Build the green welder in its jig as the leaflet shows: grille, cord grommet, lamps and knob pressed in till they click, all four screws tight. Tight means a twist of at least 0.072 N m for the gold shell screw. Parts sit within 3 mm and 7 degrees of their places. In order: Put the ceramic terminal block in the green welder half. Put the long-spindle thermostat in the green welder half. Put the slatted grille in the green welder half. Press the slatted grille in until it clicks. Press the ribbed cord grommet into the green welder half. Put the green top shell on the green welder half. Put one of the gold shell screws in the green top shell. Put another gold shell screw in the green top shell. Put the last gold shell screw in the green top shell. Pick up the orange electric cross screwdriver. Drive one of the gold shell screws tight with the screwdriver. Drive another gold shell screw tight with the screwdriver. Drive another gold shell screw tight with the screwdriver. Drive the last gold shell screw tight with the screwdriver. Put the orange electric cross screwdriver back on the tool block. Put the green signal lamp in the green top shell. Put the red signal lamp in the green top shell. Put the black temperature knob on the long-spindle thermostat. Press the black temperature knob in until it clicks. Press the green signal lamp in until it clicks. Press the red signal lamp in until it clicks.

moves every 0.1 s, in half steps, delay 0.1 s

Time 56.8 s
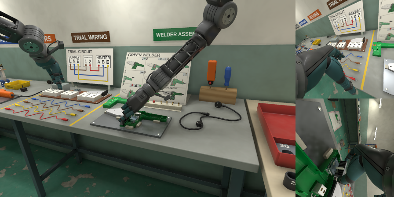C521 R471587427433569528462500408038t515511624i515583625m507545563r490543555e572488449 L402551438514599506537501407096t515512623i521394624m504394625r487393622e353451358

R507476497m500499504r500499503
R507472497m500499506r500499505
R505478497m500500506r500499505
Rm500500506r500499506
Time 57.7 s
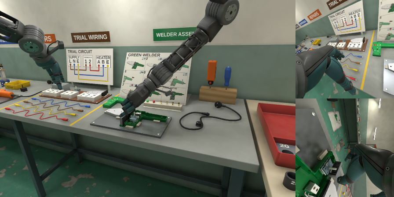C521 R473582427433569528462500408038t515510624i515583625m507544574r490541565e575485452 L402551439514599506537501407096t515512623i521394624m504394625r487393622e353451358

Re506504487
Re509506481
Re512508477
Re512510474
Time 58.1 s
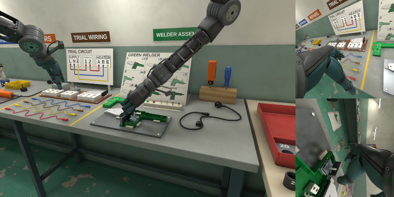C521 R473582426433569528462500407038t515510624i515583625m507544574r490541566e576486450 L402551438514599506537501407096t515512623i521394624m504394625r487393622e353451358

Re513510470
R500500500e513510466
Re514512460
Re513514453
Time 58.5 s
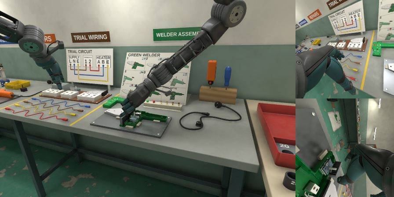C521 R473582426433569528462500407038t515510624i515583625m507544574r490541566e579488444 L402551439514599506537501407096t515512623i521394624m504394625r487393622e353451358

Rt500501500i500499500e512514449
R498498500497500495500t500512500i500488500e504508472
R498496502496500489500
R493494505493500483500t500511500i500488500
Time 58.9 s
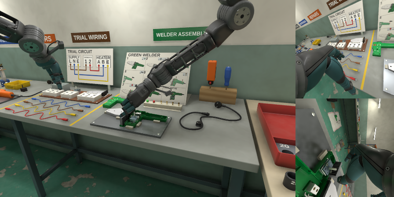C521 R473582426434570527462500407034t515513625i515580625m507544574r490541566e581490435 L402551438514599506537501407096t515512623i521394624m504394625r487393622e353451358

R491494503490500474500t500509500i500494500
R490494502486500470500t500502500i500494500
R489494504487502466500t500503500
R491496505485502465500t501504499i501494499
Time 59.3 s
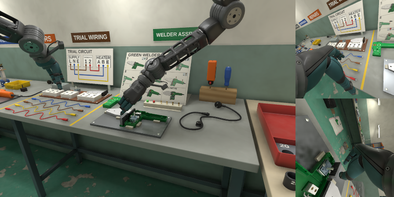C521 R471581427447582522462500407016t515525625i515568626m507544574r490541566e576489445 L402551439513599506537501407096t515512623i521394624m504394625r487393622e353451358

R489498504485502465500t502517495i503484495m500500498r500500498
R489500506485502463500t501506499i501494499m499500500r500499500
R487500504485500463500t500511497i501490497m500500498r500500498
R489500504485500465500t499492503i498510503m500500502r500500502
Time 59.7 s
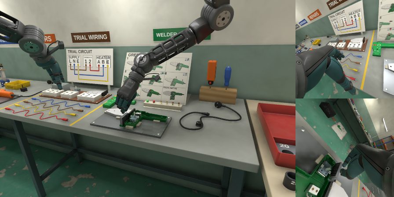C521 R470581427470595513461500408000t516536622i517556623m506544573r490540565e568490450 L402551439513599506537501407096t515512623i521394624m504394625r487393622e353451358

R489502504487500468500t499492502
R491504503488502472500
R494504501491502478500
R498510502494500485500
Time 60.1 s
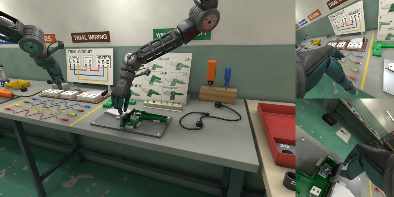C521 R469582428493600503461500408010t515529624i515565626m506544575r490540566e556491453 L402551439513599506537501407096t515512623i521394624m504394625r487393622e353451358

R498518500
R500522500
R502524498500500500500
R506526499
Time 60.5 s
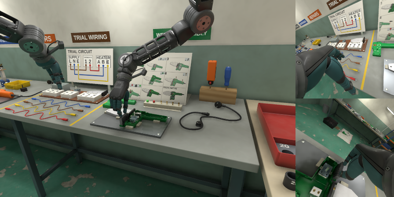C521 R468584428499600500461500408011t515528624i515564625m506544575r490540566e552492453 L402551439513599506537501407096t515512623i521394624m504394625r487393622e353451358

R506526499
Rt500501501
hold
R506518499i499503501
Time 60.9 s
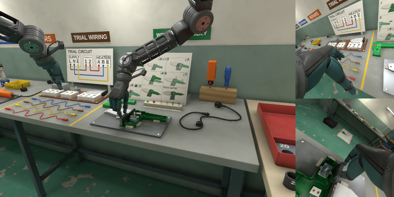C521 R468584428500600500461500408011t515527624i516564625m506544575r490540566e551492453 L402552439514599506537501407096t515512623i521394624m504394625r487393622e353451358

R506504499t499501501
R506486499i499503500
R504466499e516488517
R500458500i500500499
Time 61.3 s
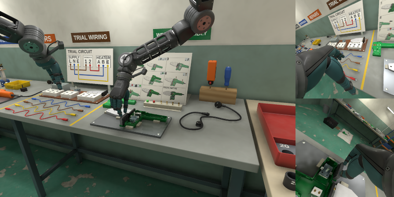C521 R469583428500600500461500408011t515529625i515566626m506544575r490540566e553491454 L402552439514599506537501407096t515512623i521394624m504394625r487393622e353451358

R500466502t500500499i500499500
R500480500
R500492500
Rt500499500
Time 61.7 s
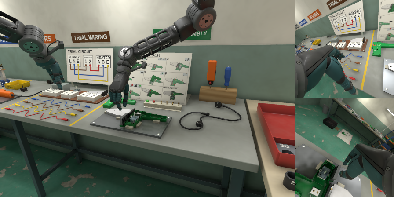C521 R469576428500600500461500408011t515529624i515566625m507544575r490540566e555489457 L402551439514599506537501407096t515512623i521394624m504394625r487393622e353451359

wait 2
Rt500498501i500502501m500500501
Rt500489502i500513502m499501513
Rt500475502i502525502m498513534
Rt500467499i505530499m498541546
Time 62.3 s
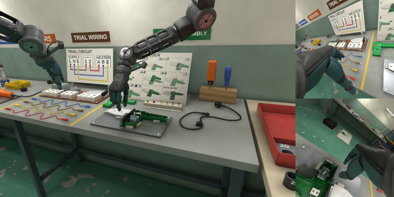C521 R469576428500600500461500408023t514521626i515575627m506543584r490540566e555489457 L402551439514599506537501407096t515512623i521394624m504394625r487393622e353451358

Rt501471496i505525496m498559534
Ri507515497m502547514
Rm502525501
Rm502508499
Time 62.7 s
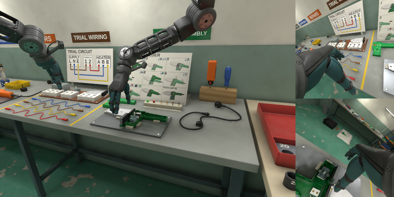C521 R469576428500600500461500408096t515489623i522605624m505602626r490540566e555489457 L402551439514599506537501407096t515512623i521394624m504394625r487393622e353451358

hold
hold
R514484502500502500500t500509502i500494501m500495500
R531470507498506498500t500517502i500485501m500488500
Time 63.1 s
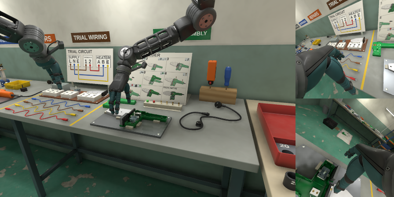C521 R469575428500600500461500408096t515488623i524605624m506606625r490540566e555489457 L402551439514599506537501407096t515512623i521394624m504394625r487393622e353451358

R559468513499510496500t500516501i500486501m500488500
R580474516499512496500t500511500i500489500m500488500
R598484521499512496500t499510500i500489500m500488500
R608492522497514495500t499513500i500489500m500488500
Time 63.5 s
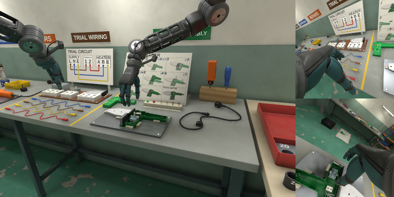C521 R483569431502600499454500411068t515506625i524588626m506591625r490540566e568485457 L402551439514599506537501407096t515512623i521394624m504394625r487393622e353451359

R610500523497514495500t500512500i500489500m500488500
R610504521497514495500t500510500i500488500m500488500
R608508522498514498500t500509500i500487500m500488500e578452478
R608512521499514496500t500509500i500492500m500488500e570450476
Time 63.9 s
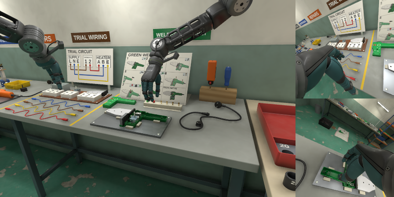C521 R506569435505600497445500417038t515520625i524573626m506575625r490540566e588476453 L402551439514599506537501407096t515512623i521394624m504394625r487393622e353451359

R608514521497514495500t500504500i500494500m500495500
R608518521497514495500t500505500m500495500
R608522522497514495500t500504499i500496499m500498499r500500499
R606524520497514495500t501511497i499494498m500494498r500500497
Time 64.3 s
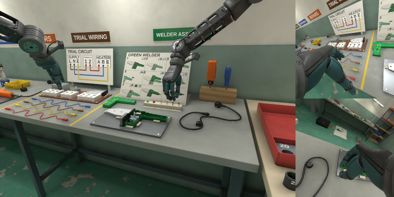C521 R527571439507600495437500422024t515527625i524565626m506567625r490540566e602466447 L402551438514599506537501407096t515512623i521394624m504394625r487393622e353451358

R606528520499514496500t500501500i500501500m500499500r500500499
R604534518498514498500i500502501r500500501
R593540516496512497500
R577542514496510497500
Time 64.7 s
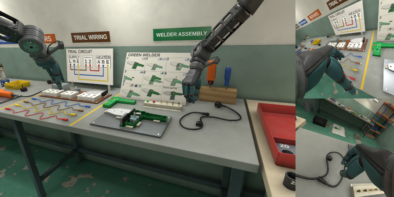C521 R552578443508599492429500430018t515530624i524564625m506564625r490540566e609460441 L402551439514599506537501407096t515512623i521394624m504394625r487393622e353451358

R551540508498508498500
R532534501500506498500
R512520500500504498500
R504506501
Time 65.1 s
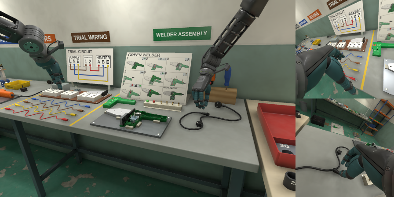C521 R562586444509599490425500434019t515530625i524564626m506564625r490540566e608462440 L402551438514599506537501407096t515512623i521394624m504394625r487393622e353451358

hold
hold
R500514500
R502530498
R503536496498500500500
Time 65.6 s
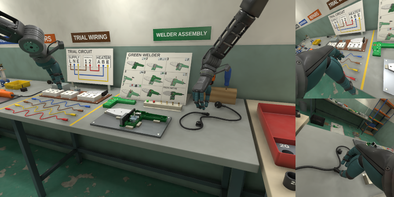C521 R563587445509599490425500434019t515530625i524564626m506564625r490540566e607463440 L402551439514599506537501407096t515512623i521394624m504394625r487393622e353451358

R503532496
R502524498
R502516498
hold
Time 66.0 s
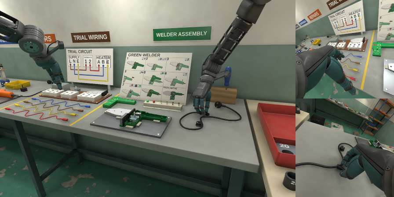C521 R563594444509599489425500434019t515530625i524564626m506564625r490540566e604469440 L402551439513599506537501407096t515512623i521394624m504394625r487393622e353451358

R500502500
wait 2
R500502500t500506500i500494500m500495500
hold
R502504500t500506500i500493500m500495500
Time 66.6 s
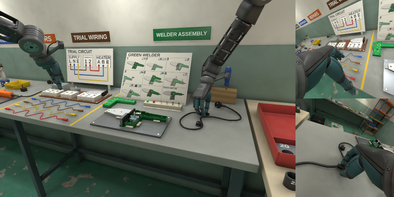C521 R563595444509599489425499434015t515532625i524562626m506561625r490540566e603469440 L402551439514599506537501407096t515512623i521394624m504394625r487393622e353451358

R504502501t500500499i500496499m500495500
R504490501502504498500i499497499m500495500
R502476498502510498500t501506499i499494498m500498499
R498470498502518500500t502515496i499492497m500496497r500500498
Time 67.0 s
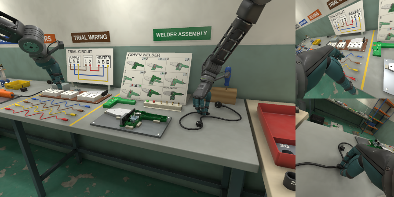C521 R563593444510599489423500436010t515532624i524559626m506556626r490540566e604468440 L402551439514599506537501407096t515512623i521394624m504394625r487393622e353451358

R494474497502528502500t502522492i498489496m500493495r500500497
R491478495502534502500t502522492i498489496r500500497
R487478494502536502500m499492496r500500497
R483480493502538502500i498488496m499491496r500500497
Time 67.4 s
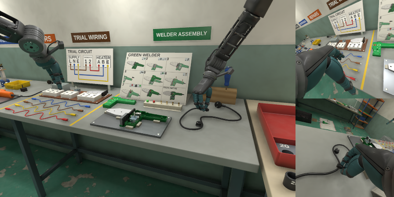C521 R562588443506599489412500453006t514536624i524558625m507558625r490540563e609463436 L402551439514599506537501407096t515512623i521394624m504394625r487393622e353451358

R481482493502538500500t503521492r500500497
R479484491502538500500r500501497
R479486491502538502500t504522491i497488495m499490495r500501497
R479488489502538502500r500501497
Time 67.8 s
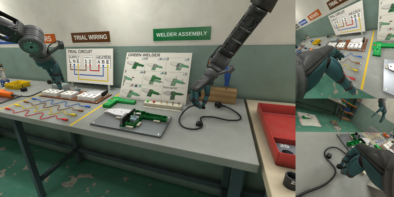C521 R557584441503599489402500480006t514536624i525557626m507558625r490541559e613459432 L402551439514599506537501407096t515512623i521394624m504394625r487393622e353451358

R477488488502538500500
R475488490502538500500
R477490490502538500500r500501499
R475492490504536501500
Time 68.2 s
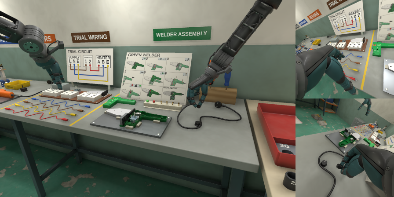C521 R552582439499599490400500508006t514537624i525557625m507558625r490542557e615456428 L402551439514599506537501407096t515512623i521394624m504394625r487393622e353451358

R475492490504536501500
R475492490502538498500
R475492490502538498500
R473494490502538500500t505522491i497487495m499489494
